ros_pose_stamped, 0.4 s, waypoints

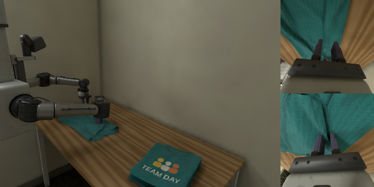R 568 -124 28, -11 -4 -99, 94 33 -12, 20. L 610 89 122, 0 0 -100, 94 -34 0, 28. Base. Camera -346 -1194 690, 77 57 -29, 60 -80 3
right_pose: {position: {x: 0.5679, y: -0.1239, z: 0.0276}, orientation: {x: -0.579, y: -0.813, z: 0.047, w: 0.036}}
right_gripper: {position: 0.0199}
left_pose: {position: {x: 0.6095, y: 0.0895, z: 0.1220}, orientation: {x: -0.820, y: -0.573, z: 0.001, w: 0.001}}
left_gripper: {position: 0.0285}
base: {forward: 0.0000, left: 0.0000, turn_left: 0.000}

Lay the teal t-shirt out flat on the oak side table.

right_pose: {position: {x: 0.5789, y: -0.1219, z: 0.0476}, orientation: {x: -0.579, y: -0.813, z: 0.045, w: 0.035}}
right_gripper: {position: 0.0303}
left_pose: {position: {x: 0.6098, y: 0.0894, z: 0.1220}, orientation: {x: -0.819, y: -0.573, z: 0.001, w: 0.001}}
base: {forward: 0.0000, left: 0.0000, turn_left: -0.001}
